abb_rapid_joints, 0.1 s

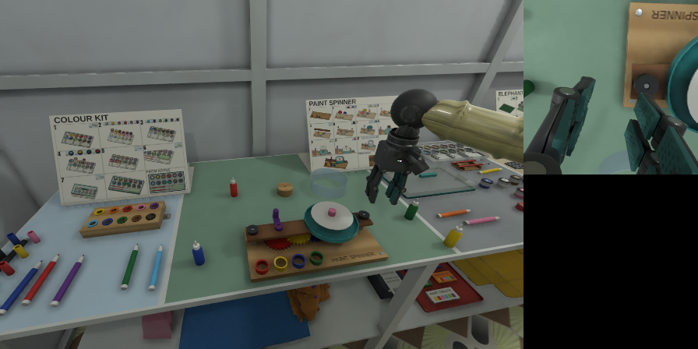R joints 147 78 49 121 -73 -97 57, 549 -446 926, 0 1 -100, 30 95 1, 43. Torso joints 436. Base. Camera 137 -20 1305, 82 -18 -54, -21 -98 0
MoveAbsJ [147.2,78.3,48.7,120.9,-73.0,-97.3,57.3], vmax, fine, tool0;
g_MoveTo 43.4;
Set_torso [435.8];
Set_base [0.0,0.0,0.0];

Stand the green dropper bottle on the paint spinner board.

MoveAbsJ [148.6,82.0,47.3,117.7,-76.2,-100.3,57.1], vmax, fine, tool0;
Set_base [-0.1,0.0,0.0];
